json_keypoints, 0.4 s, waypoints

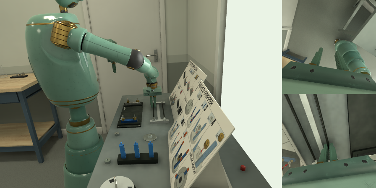R 465 -71 22, 0 0 -100, -95 30 0, 6. L 301 422 172, 0 0 -100, 0 -100 0, 40. Base. Camera 126 -1168 508, 22 92 -33, 96 -26 -8
{"right": {"points": [464.6, -70.1, 142.0, 477.2, -74.4, 22.0, 452.6, -66.7, 22.0]}, "left": {"points": [300.6, 421.9, 292.3, 300.7, 391.9, 172.3, 300.8, 452.1, 172.4]}, "base": [0.0, 0.0, 0.000]}

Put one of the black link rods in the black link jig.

{"right": {"points": [448.2, -64.4, 178.4, 458.1, -67.9, 58.5, 439.0, -61.8, 58.4]}, "left": {"points": [300.3, 421.8, 292.3, 300.7, 392.0, 172.3, 300.8, 452.2, 172.4]}}
